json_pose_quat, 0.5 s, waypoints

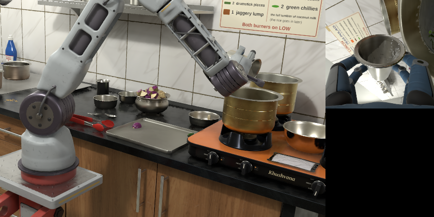R 769 -390 309, 97 24 0, -7 31 -95, 61, tips 18 -38 146, 18 39 146, -18 36 146, -18 -36 146. Camera -476 -845 509, 83 49 -27, 53 -85 6
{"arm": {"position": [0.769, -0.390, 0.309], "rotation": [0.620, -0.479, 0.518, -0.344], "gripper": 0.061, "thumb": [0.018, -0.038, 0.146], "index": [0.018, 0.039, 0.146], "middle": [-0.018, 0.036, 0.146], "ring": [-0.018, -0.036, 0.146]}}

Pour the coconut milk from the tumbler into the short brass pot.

{"arm": {"position": [0.773, -0.340, 0.309], "rotation": [0.626, -0.561, 0.366, -0.399], "gripper": 0.047, "thumb": [0.018, -0.018, 0.141], "index": [0.018, 0.010, 0.139], "middle": [-0.018, 0.006, 0.138], "ring": [-0.018, -0.007, 0.138]}}
